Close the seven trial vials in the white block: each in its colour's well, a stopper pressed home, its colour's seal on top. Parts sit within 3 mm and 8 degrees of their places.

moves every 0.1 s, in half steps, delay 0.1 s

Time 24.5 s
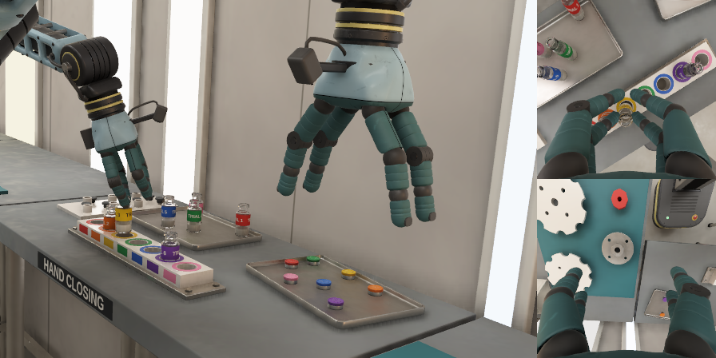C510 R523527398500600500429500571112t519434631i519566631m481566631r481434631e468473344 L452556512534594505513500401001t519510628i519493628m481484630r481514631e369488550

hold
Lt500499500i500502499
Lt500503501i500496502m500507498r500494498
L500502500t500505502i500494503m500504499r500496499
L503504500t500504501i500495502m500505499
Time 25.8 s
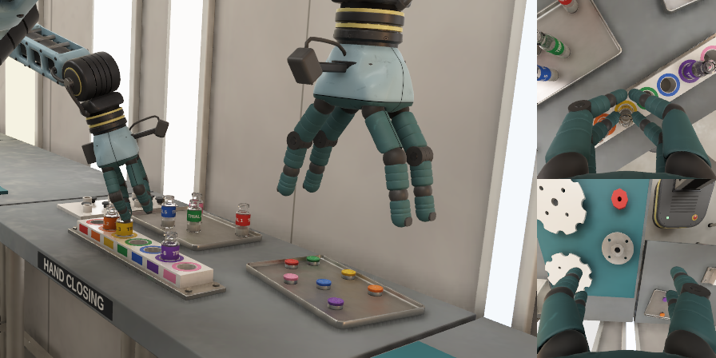C510 R523527398500600500429500571112t519434631i519566631m481566631r481434631e468473344 L452562512534594504513500401007t519513630i519490629m481484631r481516631e371491549

Lt500506501r500505500
hold
Lt500501500m500499500r500501500
hold
L497494500
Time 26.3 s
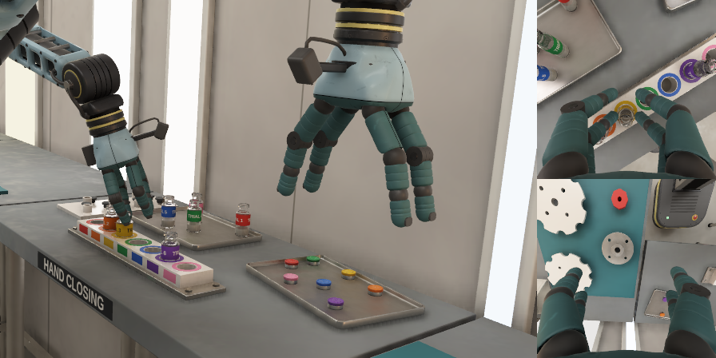C510 R523527398500600500429500571112t519434631i519566631m481566631r481434631e468473344 L452563512534594504513500401022t519519631i519481631m481481631r481520631e371491549

L499478504
L508464516t500505500i500495500m500495500r500504500e497478500
L525456543
L546458572m500496500r500504500
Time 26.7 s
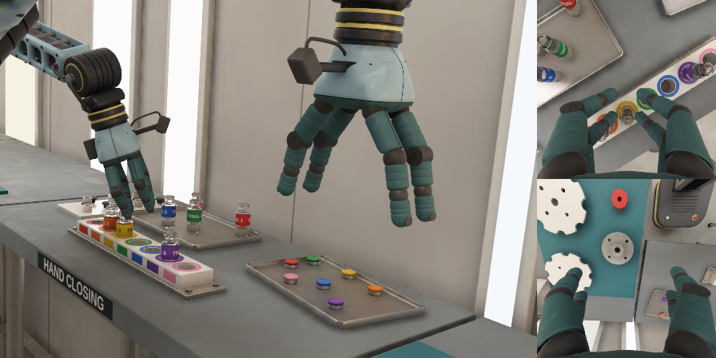C510 R523527398500600500429500571112t519434631i519566631m481566631r481434631e468473344 L454559515534594505513500401029t519523631i519478631m481478631r481522631e370489549

L563464596t500501500
L571474610
L574484615
L573494614
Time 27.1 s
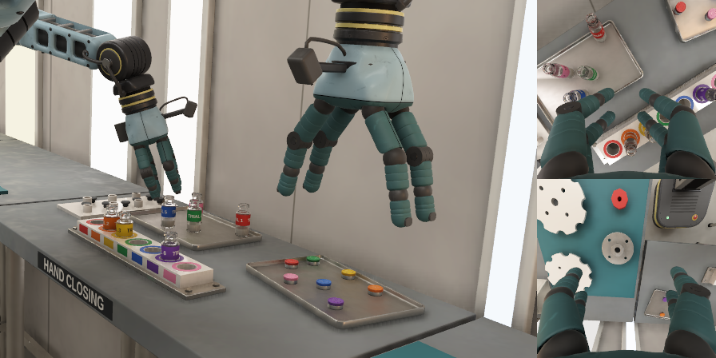C510 R523527398500600500429500571112t519434631i519566631m481566631r481434631e468473344 L465554530533594504513499401032t519524631i519476631m481476631r481524631e373489549

L569504606
L558512590
L538520563
L521522535
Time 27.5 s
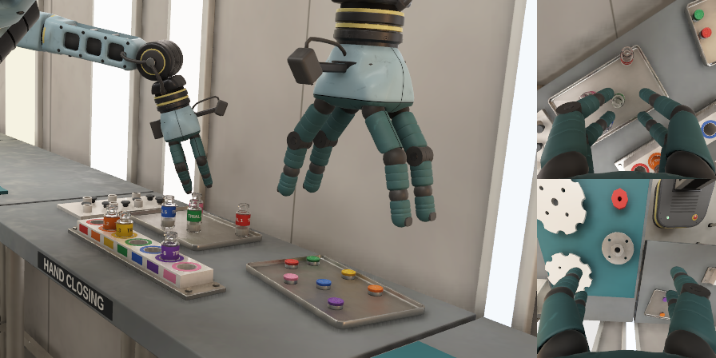C510 R523527398500600500429500571112t519434631i519566631m481566631r481434631e468473344 L475555546533594504513499401032t519524631i519476631m481476631r481524631e380492546

L508516516
hold
hold
hold
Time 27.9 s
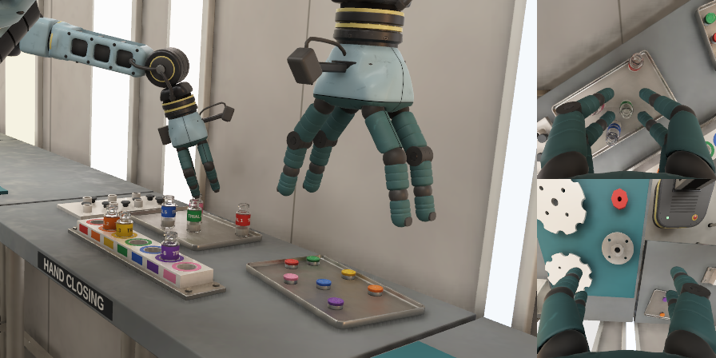C510 R523527398500600500429500571112t519434631i519566631m481566631r481434631e468473344 L476557548534594504513500401032t519524631i519476631m481476631r481524631e381493545

hold
L497510500
L499520502
L499528502
L497528500t500494500i500506500m500506500r500494500
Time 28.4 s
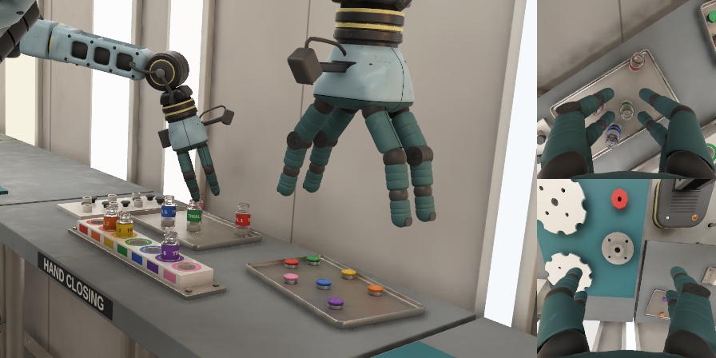C510 R523527398500600500429500571112t519434631i519566631m481566631r481434631e468473344 L476560548534594504513500401032t519524631i519476631m481476631r481524631e382494545

L498524499t500496499i500502499m500503499r500497499
L497518498t500495499i500508498m500508498r500492498
Lt500495500i500505500m500505500r500495500
L497504500t500497501
